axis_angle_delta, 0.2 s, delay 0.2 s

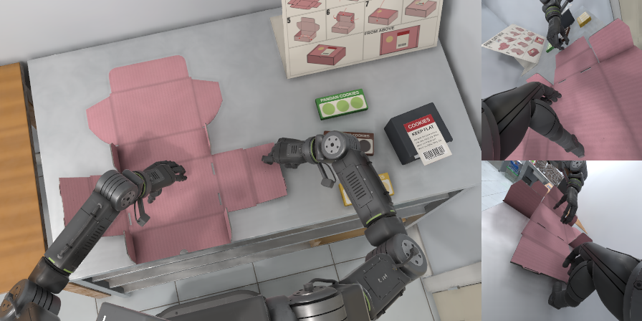R 459 -275 20, 7 20 -98, 34 92 21, 19, tips 14 18 91, 14 61 92, 5 37 62, -8 34 56, -18 33 50. L 459 8 41, 0 0 -100, -41 91 0, 81, tips 13 10 103, 18 -89 104, 4 -90 105, -10 -90 102, -24 -88 86. Base. Camera 83 -89 1402, 28 -7 -96, -23 -97 0

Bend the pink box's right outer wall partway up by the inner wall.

right position: 0.0 0.0 -1.7; rotation: -1.00 -0.06 -0.01 0.3; gripper: 1.9; thumb: 0.0 0.0 0.0; index: 0.0 0.0 0.0; middle: 0.0 0.0 0.1; ring: 0.0 0.0 0.0; little: 0.0 0.0 0.0
left position: -0.1 0.0 -2.8; rotation: 0.09 -0.99 0.07 0.2; thumb: -0.1 0.0 0.0; index: 0.0 0.0 0.0; middle: 0.0 0.0 0.0; ring: 0.0 0.1 0.0; little: 0.0 0.0 0.0
